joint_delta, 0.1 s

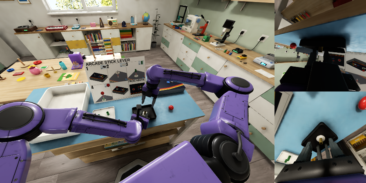R joints 105 71 75 117 -37 -104 -53, 409 -253 84, -18 21 -96, -77 -64 0, 57. L joints 107 -6 63 114 12 61 90, 369 -207 43, 52 -62 -59, 76 65 0, 26. Torso joints 659. Head -26 47. Camera 122 -35 575, 61 -30 -73, -44 -90 0

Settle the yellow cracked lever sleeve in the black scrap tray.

R500500500501500500501500 L477482491457497481498500 E500500
